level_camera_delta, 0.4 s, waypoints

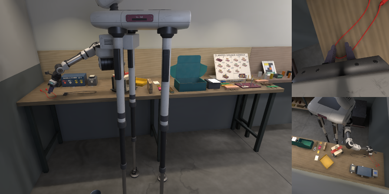R -807 515 1375, -50 87 -2, -3 0 100, 29. Base. Camera 1366, 0 38 92, 100 0 0

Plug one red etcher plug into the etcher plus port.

R447494567501552502500 B500500500
